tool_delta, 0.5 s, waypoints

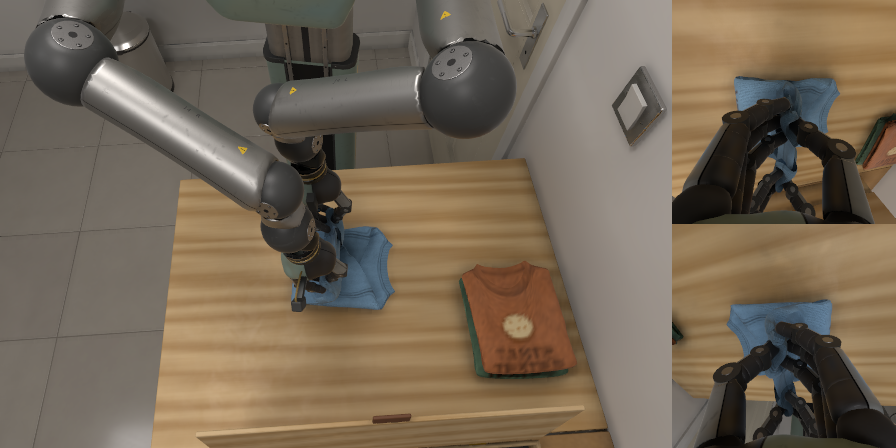R -43 818 320, 16 99 6, -98 16 8, 5, tips 0 -14 145, 23 0 146, 0 9 147, -23 0 146. L -33 819 446, 16 98 -9, 98 -17 -7, 5, tips 0 14 145, 23 -3 146, 0 -9 147, -23 0 146. Base. Camera 925, -2 88 47, 100 2 0

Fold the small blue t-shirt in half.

R503486537499499500495t500507497i500497499m500496498r500496498 L503514537500500500495t500492497i500502499m500505498r500504498 B500500500
